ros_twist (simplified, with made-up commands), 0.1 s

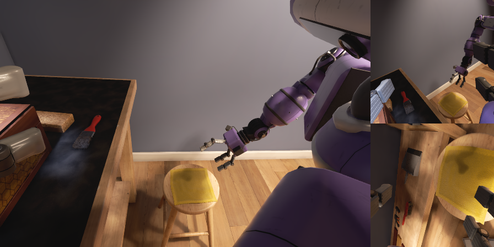R 450 -324 646, 52 53 -67, -47 -48 -74, 124. L 449 235 1155, 21 -97 -11, -98 -21 1, 128. Camera 202 250 1251, 47 -67 -58, -78 -62 9

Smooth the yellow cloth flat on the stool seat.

right_twist: {linear: {x: -0.008, y: -0.016, z: 0.008}, angular: {x: 0.00, y: 0.00, z: 0.00}}
right_gripper: {position: 0.128}
left_twist: {linear: {x: 0.000, y: 0.000, z: 0.000}, angular: {x: 0.00, y: 0.00, z: 0.00}}
left_gripper: {position: 0.128}
